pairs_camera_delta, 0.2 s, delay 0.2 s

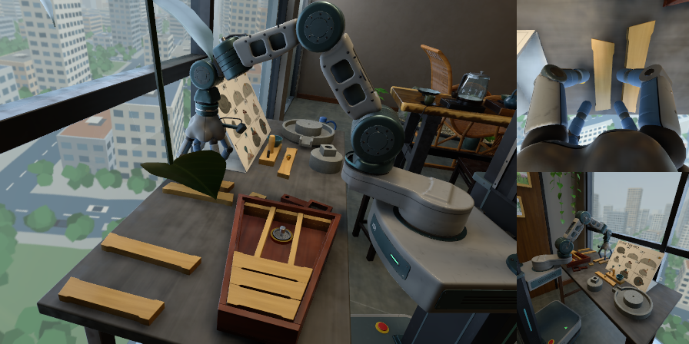R -151 -14 913, -10 88 46, -84 17 -51, 69, tips 0 -44 158, 44 0 158, 0 44 157, -44 0 157. Base. Camera 482, 10 -88 -46

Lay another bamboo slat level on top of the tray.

position x=-2 y=+11 z=+5 rotation rx=+0.0 ry=-0.1 rz=-0.1 grip=+1 thumb thumb_x=+0 thumb_y=+0 thumb_z=+0 index index_x=+0 index_y=+0 index_z=+0 middle middle_x=+0 middle_y=+0 middle_z=+0 ring ring_x=+0 ring_y=+0 ring_z=+0 | base forward=+0 left=+0 turn_left=+0.0
